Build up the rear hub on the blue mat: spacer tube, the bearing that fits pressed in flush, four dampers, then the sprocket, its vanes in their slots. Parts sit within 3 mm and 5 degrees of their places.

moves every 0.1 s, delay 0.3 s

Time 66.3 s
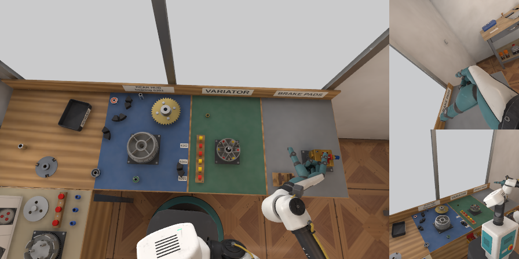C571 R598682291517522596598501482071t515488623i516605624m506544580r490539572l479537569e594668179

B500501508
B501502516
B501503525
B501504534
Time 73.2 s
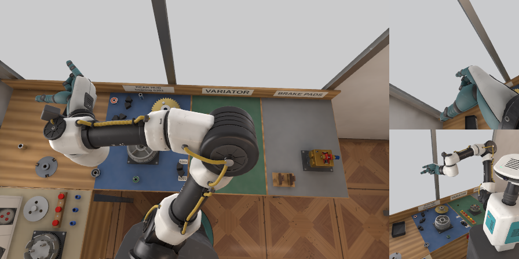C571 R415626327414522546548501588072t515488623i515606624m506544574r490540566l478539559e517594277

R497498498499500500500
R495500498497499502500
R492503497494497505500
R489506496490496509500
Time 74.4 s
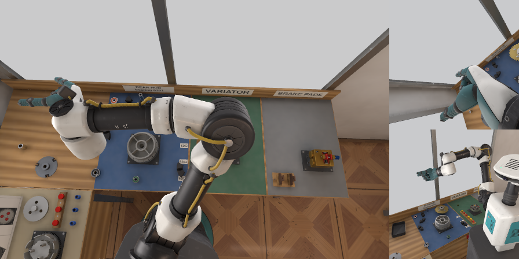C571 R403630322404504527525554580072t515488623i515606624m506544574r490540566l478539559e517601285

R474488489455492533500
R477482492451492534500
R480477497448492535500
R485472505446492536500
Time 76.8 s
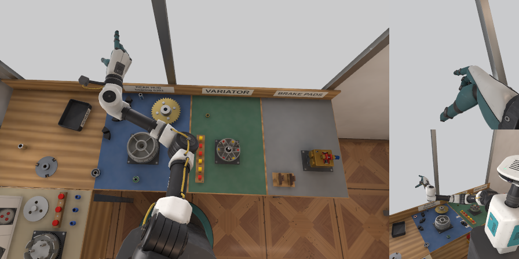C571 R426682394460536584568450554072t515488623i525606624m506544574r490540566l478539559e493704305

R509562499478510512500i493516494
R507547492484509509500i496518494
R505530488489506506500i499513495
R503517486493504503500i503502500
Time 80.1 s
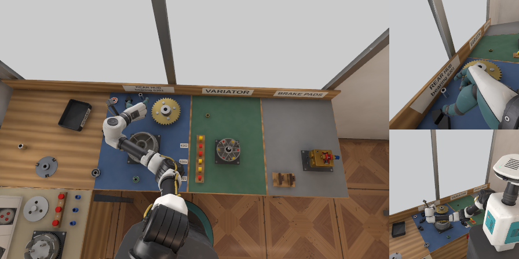C571 R435750374484563576598500521050t515503624i515591625m506543574r490540566l479539559e478728281

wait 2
R501503511t500512500i500487500
R501508522
R501510525t500511500i500488500
R501510520t500503500
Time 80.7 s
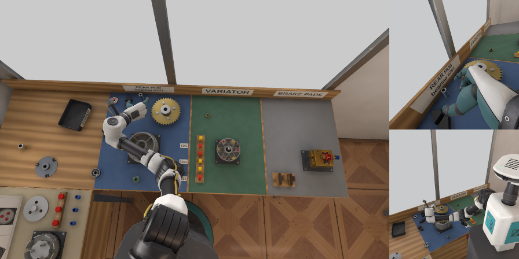C571 R435750374484563576598500522050t515502624i515591625m506543574r490540566l479539559e478728281

R501509513t500502500i500495500
R501507506t500502500i500495500
R500505502t500504500i500495500
R500503500t500504500i500495500
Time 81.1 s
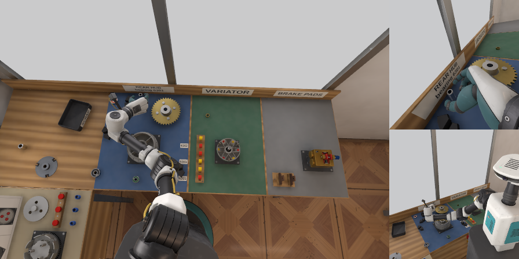C571 R436755384484563576598500521030t515515624i515576625m506543574r490540566l479539559e473725285

R501504499500500500500t500505500i500495500
Rt500505500i500495500
Rt500505500i500495500
R502504498t500505500i500495500
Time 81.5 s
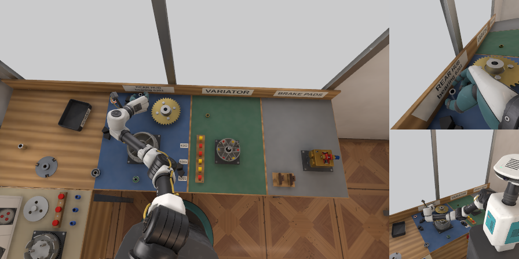C571 R435757386483563576598500522025t515518624i516571625m506543574r490540566l479539559e471724285

Rt500505500i500495500
Rt500505500i500495500
Rt500505500i500494500
Rt499505500i500494500
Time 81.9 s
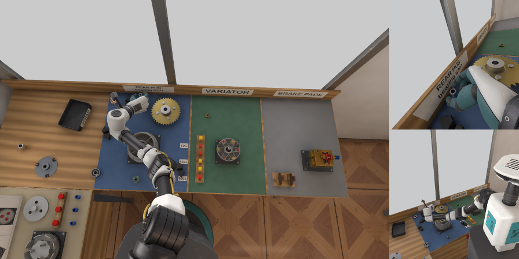C571 R435757386483562576598501522015t515524625i516565626m506543574r490540566l479539559e471724285

Rt500505500i501494500
Rt500504499i501495498
Rt500508497i501491496m500500497r500500498l500500498
Rt501513495i502487494r500500497
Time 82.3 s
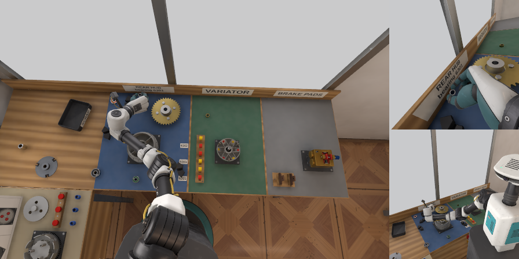C571 R435757386483562576598501522007t515529625i516559626m506543574r490540566l479539559e471724285

Ri502488496m500500497l501500497
Rm500500497r500500497
Rt500505499m500500497r500500497l501501498
Rt499497503i499503503m500500504r500500504l500500503
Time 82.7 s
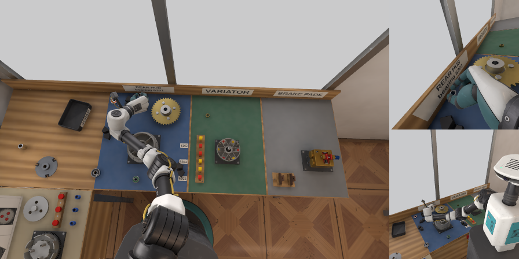C571 R435757386483562576598501522000t516534623i517553624m506544572r490540564l479539558e471724285

Rt499498502
Rt499501501i500500501
Rt499505500
Rt500505500
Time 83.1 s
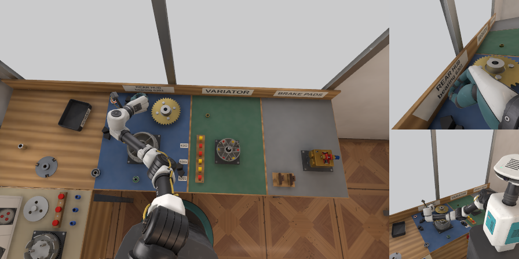C571 R435757386483562576598501522000t516537623i517550624m506543570r490540562l479540556e471724285

Rt500504500
R500498500500500500500t500502499i500497499
R500495500t501504498i501494498m500500498r500500498l500500499
R500491499i501495498m500500497l500500498
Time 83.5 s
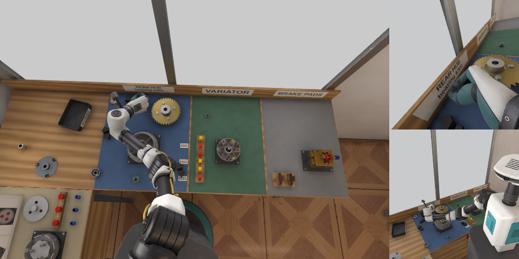C571 R435757386483562576598501522000t515539624i517551626m506544574r490540566l479539559e471724285

R499485492t501499500i500502500m500500498l500500499
R500482485500500499500t500490500i498513501m500500501r499500500l500500501
R500483478t500484500i498520500m500500502r500500502
R500486475t500485500i499518500m500500502
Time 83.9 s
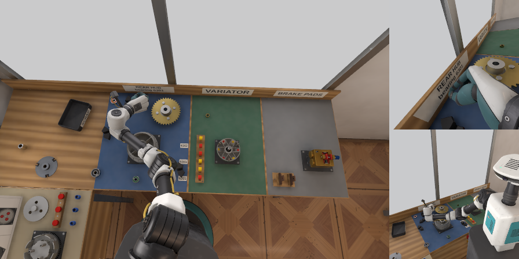C571 R435756387483562576598501522000t515539624i517550625m506544573r490540565l479539558e472724286

R500491477r500500501
R500495482
R500498489
hold
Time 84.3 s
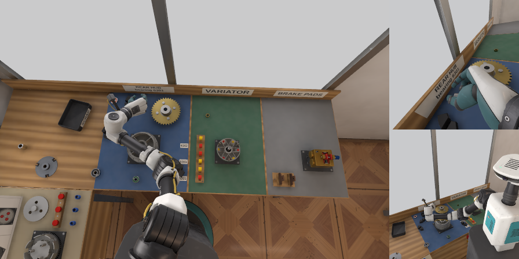C571 R435750380483563576598500522012t515527624i515565626m506544574r490540566l479539559e476726283

hold
hold
hold
hold
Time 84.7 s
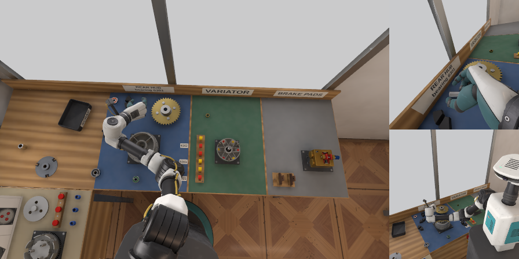C571 R435749374483563576598500522021t515521624i515572626m506544574r490540566l479539559e478728281

R500499498
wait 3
R500500501496499499500t500503500i500496499
R501501503491498498500t500508499i500491498m500500498r500500498l500500499
R502501506488497497500t500503500i500497500m500500499r500500499l501500500
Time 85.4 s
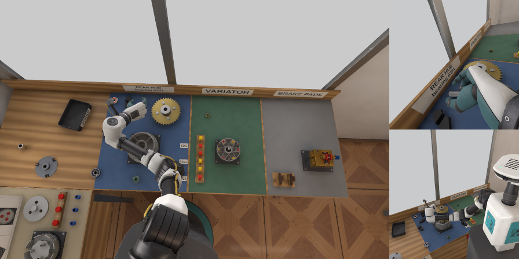C571 R435749374483563576598500522021t515521624i515572626m506544574r490540566l479539559e478728281

R503502507486497496500t500498501i500503501m500500501r500500501l500500501
R504503507484496496500t500496501r500500501
R504504507483496496500i499502500
R504504507483496495500
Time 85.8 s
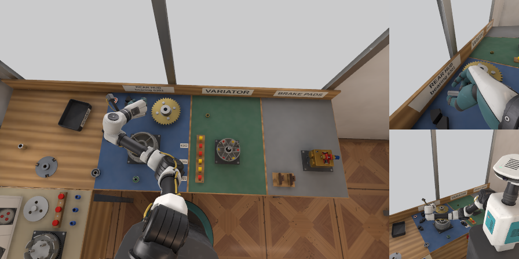C571 R435751375483571569597500524013t515527624i516566624m506544573r490540565l479539559e478726284

R503504507484496494500
R502505507485496494500
R502506507485497495500
R503506506486497495500
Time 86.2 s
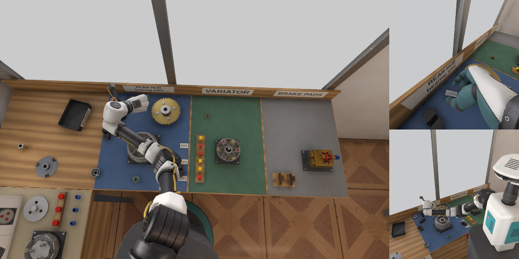C571 R437754378485586549596500529019t515523625i515571625m506544574r490540566l478539560e476721289

R503507504488497496500
R502510502
R501512500498500499500
R500512498
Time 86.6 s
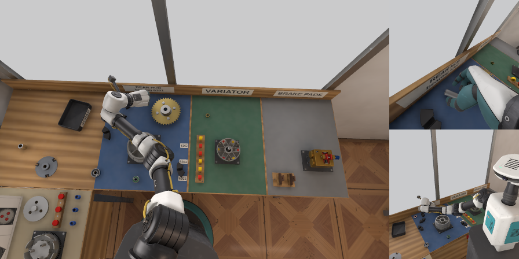C571 R438758381490596526594500535019t515523625i515571625m506544574r490540566l478539560e469716294

R500509498t500506500i500495500
R500506498
R501503499t500506500i500495500
Rt500505500i500495500
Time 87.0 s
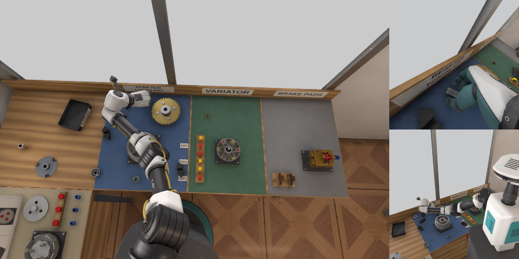C571 R438763381491597522593500535019t515523625i515570625m506544574r490540566l478539560e464715294

Rt500505500i500495500
Rt500506500i501495500
Rt500506500i501495500
Rt500505498i500496499
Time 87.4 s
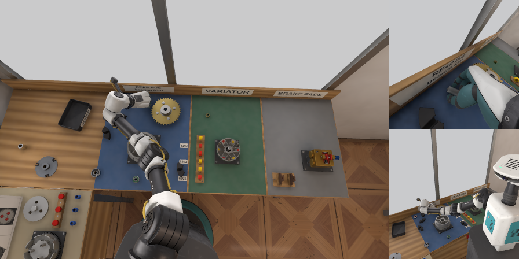C571 R438765381491597522593500536010t515529625i515565625m506544574r490540566l478539560e464715293

Rt501511496i501491497m500500497r500500498l501500498
Rt501516494i502485494r500500497
Rt502517494m500500497r500500497l501500497
R500498498500499500500i503485495m500500497r500500497
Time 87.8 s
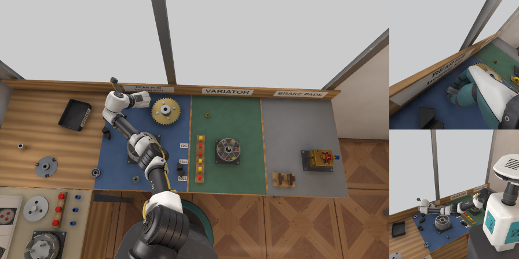C571 R438765381491597522593500535006t515531625i515561626m506544574r490540566l478539560e464715294

R500493495500497500500t501515496i502488496m500500497r500500497l501500497
R499488491501494500500t500509498i501492498m500500497r500500497
R498486487501490500500t500507498i500493498m500500497r500500497l500500498
R497488483500486500500t501508498i501493498m500500497r500501497l500500498
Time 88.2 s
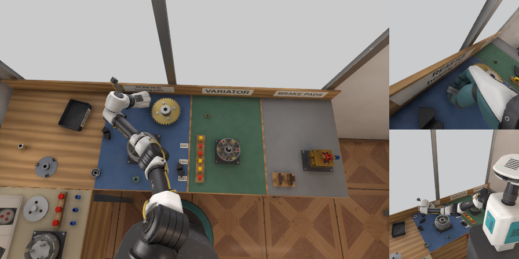C571 R438765381491597522593500536005t516533624i516561625m506544571r490540563l479539557e464715293

R496491480500483500500t501510497i501491497m500500497l500501498
R495494479500482500500t501511497i502489497m500500497r500501498l500501498
R494496479500482500500t501513496i502488496
R494497478500482500500t501514496i502486496m500501498r499501499l500501499
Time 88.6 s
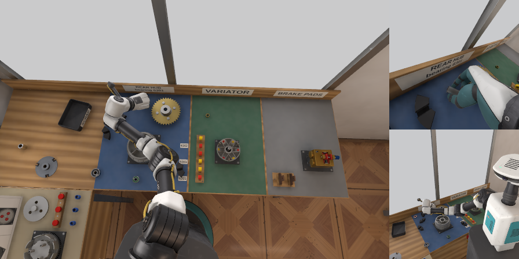C571 R437761376488597521586500551005t515532624i515561626m507544566r490540559l479540553e473719292

R494498479500482500500t502516495i502485495l500501499
R494500479500481500500t502517495r500501499
R494501479500481500500i503484494r500501499
R494503478499482500500r500501499
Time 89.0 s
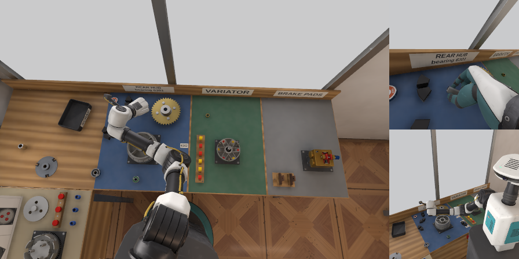C571 R434760367483597517570500571005t515532624i515561626m507545563r490541557l478541552e485722289

R495506481499485500500
R496508486500488500500t501512496i501489496
R497508492500493500500t501508498i500494498r500501500
R499505497i501493498
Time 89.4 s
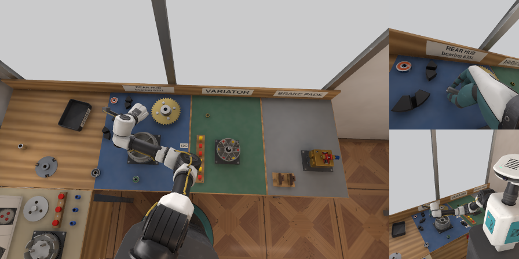C571 R432761358479597512549500587005t515532625i516560625m507545563r490542556l478541551e496723286

R500503500m500500501r500500501
R500501500t501506498i501494498
R499500499t500502499i500498499m500499500r500499500
Rt500499500i500501500m500500499r500500499
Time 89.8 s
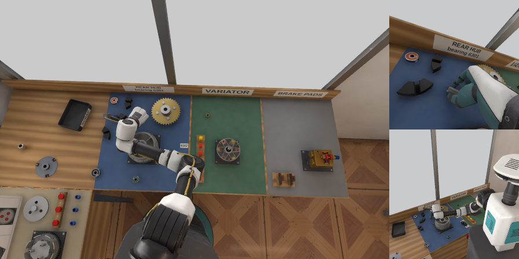C571 R431764356478597510542500591006t515532625i515561625m507545563r490543556l478541551e499724284

Rt500497500i500503500
Rt500494500i500504500
Rt500488500i499510500m500501503r500499504l500500503
Rt500488500i500507500m500499506l500499503
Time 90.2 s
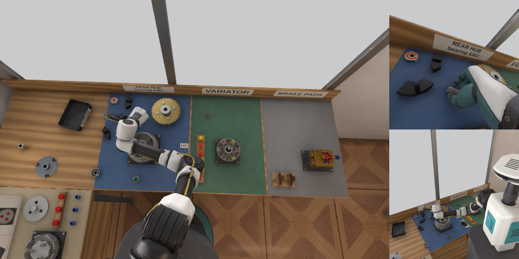C571 R431765356478597510542500591007t515532624i515563626m507545563r490542556l478541551e499724284

Rt500490500i500505500m500500506r500500505l501498506
R500499499m500500506r500499505
Rt500498500m500499505r500499505l500500503
R500498499t500501500i500499500m499499504r500499504l500500503
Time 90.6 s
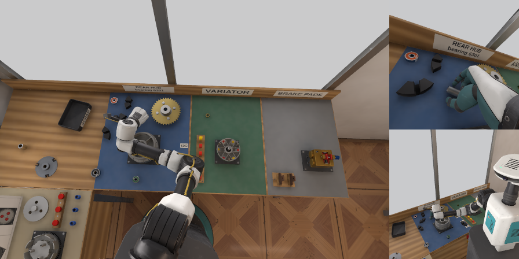C571 R431765356478597510542500591022t515521624i515571625m507545567r490542560l478541554e499724284

R498492500498500495500t500508499i500494499m500499501r500500501l500500501
R497487501496500490500t500510499i500493499m500500497r500500497l500500498
R495488501494500486500t501509499i501493499l501500497
R495492501493500483500t500498501i500504501m500500502r500500502l500500501
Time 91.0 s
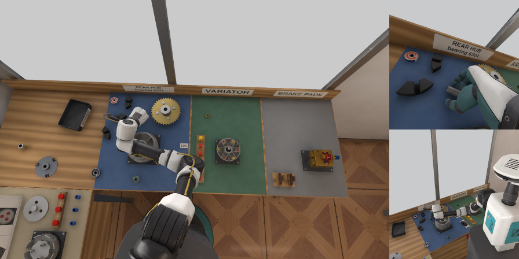C571 R431765356479597510542500591024t515519624i515571625m506544573r490540566l479539559e499724284

R494495501492500482500m500500502r500500502l500499502
R494495501492500482500m500500502r500500502l500500502
R495496501492500482500m500500502r500500501
R496497501492500482500
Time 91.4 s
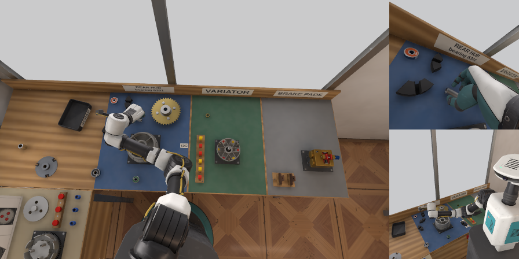C571 R430761357499600501542500591015t515525624i516568625m507543572r490540565l479539558e487725285

R496497501492500482500l500500501
R495497501492500482500
R495498501493500482500
R496498500493500482500
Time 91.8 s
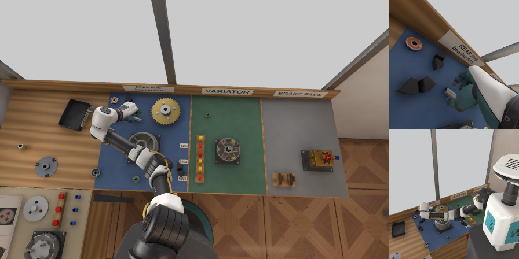C571 R429760357525596488542500591020t515522624i515571626m507543574r490540566l479539559e468724285

R497499500494500484500
R498498500494500487500
R500498499
R501498498499500498500
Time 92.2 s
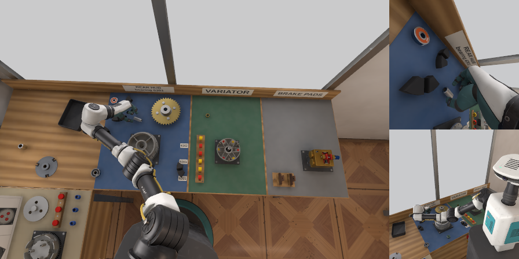C571 R428760357548585478542500591020t515522624i515571626m507543574r490540566l478539560e450716285

R502499498
hold
hold
hold
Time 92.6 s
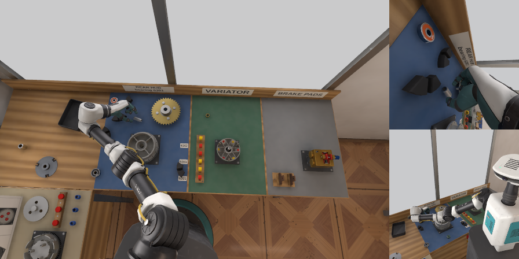C571 R428759357556579474542500591020t515522624i515571626m507543575r490540566l478539560e442710286

hold
hold
hold
R502498498
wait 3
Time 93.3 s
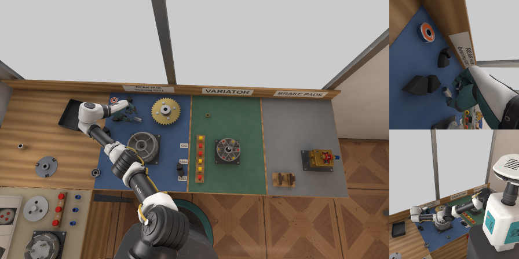C571 R428759358556579474542500591020t515522624i515571626m507543575r490540566l478539560e442710286

R501502499
R501506498
R501509498
R501510498t500505500i500494500
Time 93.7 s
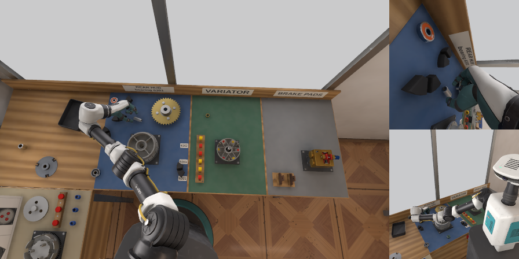C571 R428760358556579474542500591020t515522624i515571626m507543574r490540566l478539560e442710286

R501507499
R501504499t500505500i500494500
Rt500504500i500494500
R501499498t500504500i500494500
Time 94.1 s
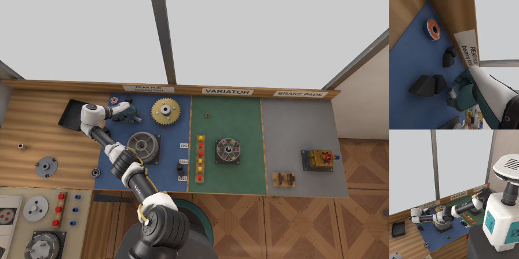C571 R428764357556579474542500591016t515525624i515568626m507543575r490540566l478539560e441709286

Rt500504500i501493500
Rt500504500i501493500
Rt500503499i501494498
Rt501509497i502489496m500500498r500500498l501500498
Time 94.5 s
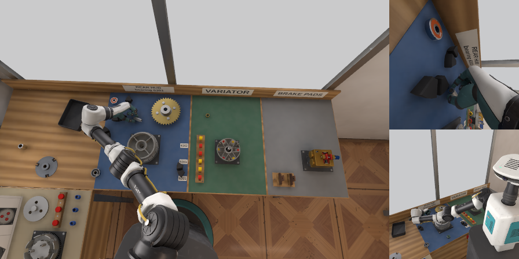C571 R428765358556579474542500591008t515530625i515562626m507543575r490540566l478539560e440708286

Rt501515495i502484494m500500497r500500497
Ri502485495m500500497l501500497
R500497497t501510497i502489496m500500497r500500497
R496490493502498502500i502488496m500500497r500500497l501500497
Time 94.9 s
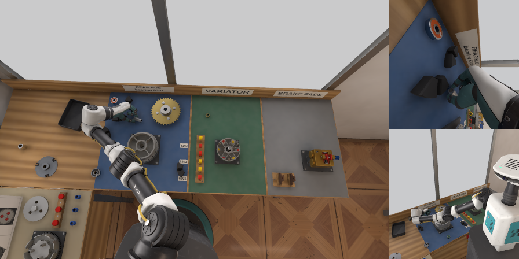C571 R428765358556579474542500591006t515531624i516560626m507544573r490540565l479539559e440708286

R492482489503497505500t501507498i502491497m500500497
R488477482504495509500t500506499i501494498m500500497r499500497l500500498
R485476478504495512500m500500497l500500498
R484476474505494513500t501509498i501492498m500500497r500501498l500501498
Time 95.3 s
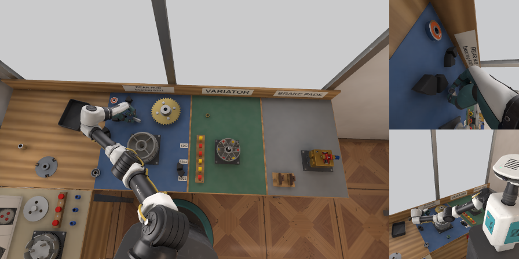C571 R427763356555580476540499592006t515530624i516559626m507544570r491540561l480539555e442710285

R484475473505494515500t501511497i501491497m500500497r500501498
R485475471505495517500t501512497i501489497m500500497l500501499
R488474472505496518500i502488496m500501498r500501498l500501499
R492476472505498518500t501513496i502487495l500501499
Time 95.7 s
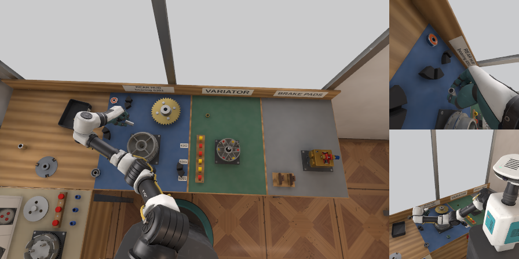C571 R420755348541590486533499594006t515530624i516560626m507544566r490541559l479540553e451721279

R497477474505499518500m500501499r500501499l500501499
R500479475505500519500r499501499
R504480478505501518500
R508481479505503518500
